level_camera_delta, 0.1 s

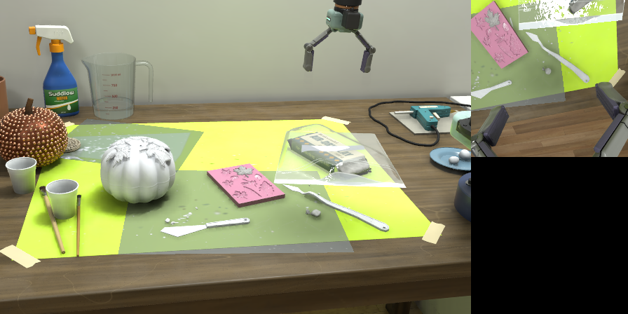R 184 272 957, -4 100 1, 98 4 18, 92. Camera 524, 2 42 91, 100 -4 0

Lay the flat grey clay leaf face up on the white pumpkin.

R486518504498530503500
